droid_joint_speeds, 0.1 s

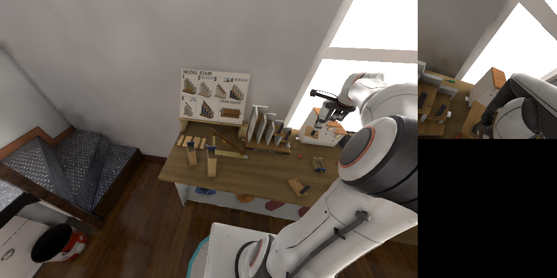R joints 26 11 92 -14 46 -12, 650 -273 261, -2 -3 -100, 90 -43 0, 1, tips 21 49 176, 23 78 178, 9 64 89, -15 61 80, -31 59 73. Torso joints 450. Base. Camera 21 170 718, 69 13 -71, 18 -98 0

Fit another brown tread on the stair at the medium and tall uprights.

[-0.26, -0.10, -0.12, 0.34, 0.20, -0.67, 1.00, 0.000, 0.000, 0.000, 0.000, 0.000, 0.000, 0.000, 0.000, 0.000, 0.000, 0.000, 0.000, 0.000, 0.000, 0.000, 0.000, 0.000, 0.000, 0.00]
